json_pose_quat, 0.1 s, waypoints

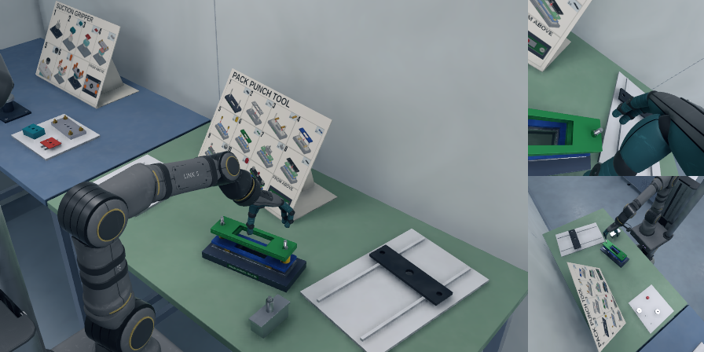R 452 -9 160, 1 0 -100, 90 -44 1, 72, tips 13 -3 105, 20 81 105, 5 82 105. Base. Camera -319 -734 1013, 60 57 -56, 69 -73 -1
{"arm": {"position": [0.452, -0.009, 0.160], "rotation": [0.002, 0.848, 0.530, 0.004], "gripper": 0.072, "thumb": [0.013, -0.003, 0.105], "index": [0.020, 0.081, 0.105], "middle": [0.005, 0.082, 0.105]}, "base": [0.000, 0.000, 0.000]}

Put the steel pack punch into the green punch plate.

{"arm": {"position": [0.439, -0.030, 0.163], "rotation": [0.002, 0.900, 0.435, -0.001], "index": [0.020, 0.082, 0.106], "middle": [0.006, 0.082, 0.105]}}
